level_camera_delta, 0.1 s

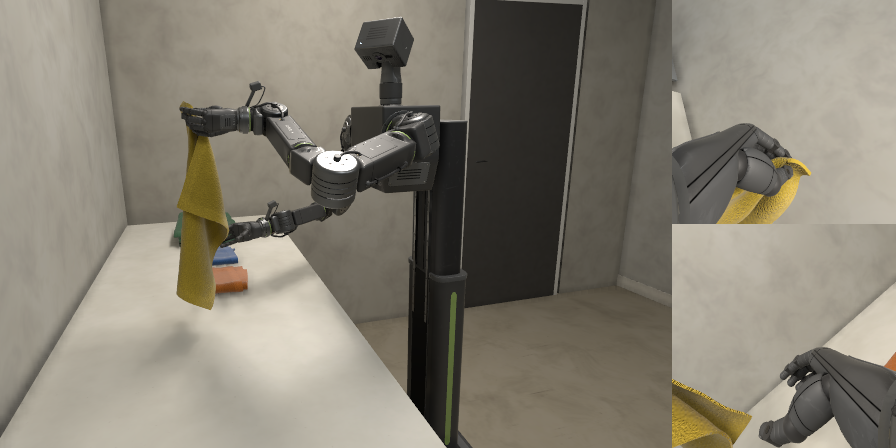R -326 367 1341, -31 14 -94, -95 0 31, 54, tips 12 6 104, 18 73 105, 3 72 105, -11 73 102, -23 75 92. L -350 0 1140, -91 -17 37, 40 -17 90, 0, tips 14 -42 101, 19 -53 107, 5 -48 106, -10 -42 103, -23 -43 92. Base. Camera 1372, 0 24 97, 100 2 0

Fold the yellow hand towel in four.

R497501498500498501501i500500500m500500500r500500500l500500500 L500500500500500500500t505472480i497529487m499512493r500500500l500499500 B500500500
